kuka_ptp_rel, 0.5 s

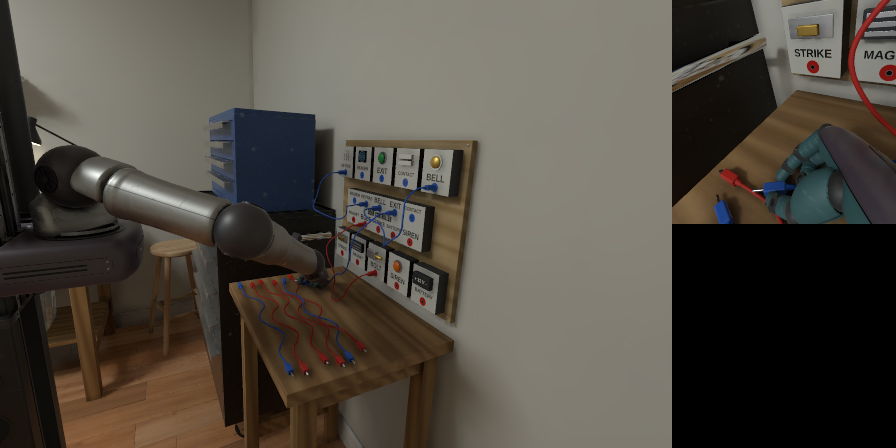R joints 40 102 64 79 -37 16 -10, 604 183 14, -22 69 -69, 95 30 -1, 5, tips 17 32 125, 16 60 125, 6 43 74, -10 40 66, -21 39 60. Torso joints 728. Base. Camera 200 -785 456, 46 86 -23, 89 -46 4

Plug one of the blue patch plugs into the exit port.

PTP_REL {A1 0.03, A2 -0.01, A3 -0.01, A4 0.05, A5 -0.01, A6 -0.03, A7 0.00}
GRIP(0.0)
SET_thumb({thumb_x 1.2, thumb_y 7.9, thumb_z -2.1})
SET_index({index_x 1.6, index_y -9.5, index_z -2.5})
SET_middle({middle_x 0.0, middle_y -0.1, middle_z -2.9})
SET_ring({ring_x 0.0, ring_y 0.0, ring_z -2.9})
SET_little({little_x 0.8, little_y 0.1, little_z -3.1})
